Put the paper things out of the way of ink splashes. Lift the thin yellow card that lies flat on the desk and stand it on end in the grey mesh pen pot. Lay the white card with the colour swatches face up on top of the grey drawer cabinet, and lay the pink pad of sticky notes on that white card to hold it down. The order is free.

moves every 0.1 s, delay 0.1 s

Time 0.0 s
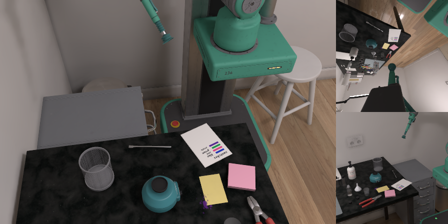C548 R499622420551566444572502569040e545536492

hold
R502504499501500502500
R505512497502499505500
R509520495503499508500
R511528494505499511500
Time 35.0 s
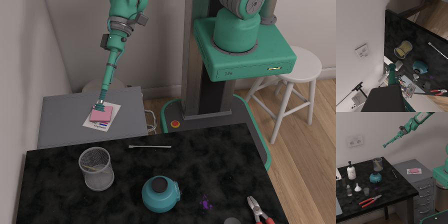C548 R456651390477560423561570537040e541551487

R504490514507500497500
R502496506
hold
hold
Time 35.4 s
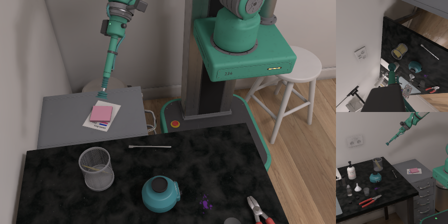C548 R457648395479567428563565542040e545545490

hold
hold
R500499500
hold
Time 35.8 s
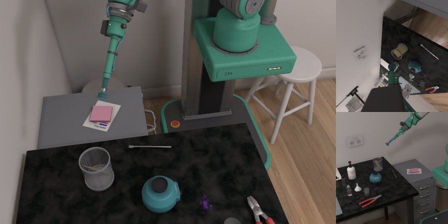C548 R458648395479567428563565542040e544545489

hold
hold
hold
hold
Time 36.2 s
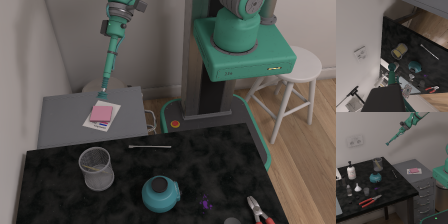C548 R457648395479567428563565542040e544545489

done
